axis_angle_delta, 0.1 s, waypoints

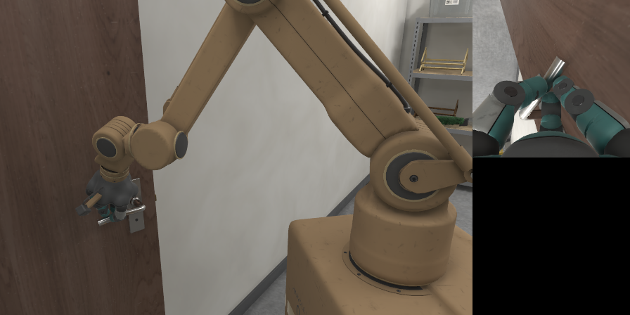R 543 -344 1044, 20 -38 -90, 46 -78 43, 8, tips 0 -16 119, 12 7 121, -12 7 121. Camera 386 495 1453, -16 -93 -33, -99 17 -1

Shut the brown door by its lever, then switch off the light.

position: 0.5 -0.1 -1.5; rotation: -0.47 0.88 0.00 5.7; thumb: 0.0 0.0 0.1; index: 0.1 0.1 0.1; middle: -0.2 0.1 0.1
